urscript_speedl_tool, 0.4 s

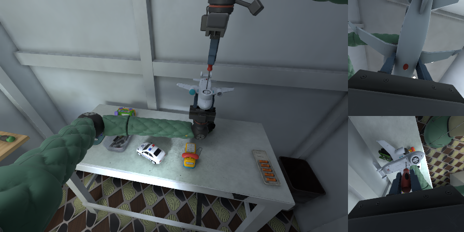R 121 146 463, 0 100 3, -34 3 -94, 22. L 122 291 488, -1 -100 -1, -99 0 16, 51. Base. Head 9 39. Camera 685, 0 64 77, 100 0 0

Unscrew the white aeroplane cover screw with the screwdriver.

speedl(in_tool([-0.002, -0.004, -0.001, 0.00, -0.01, -2.08]), a=5) # right
rq_move(254) # right
speedl(in_tool([0.000, 0.000, 0.000, 0.00, 0.00, 0.00]), a=5) # left
rq_move(159) # left
set_base([0.000, 0.000, 0.000])
set_head([0.00, 0.00])
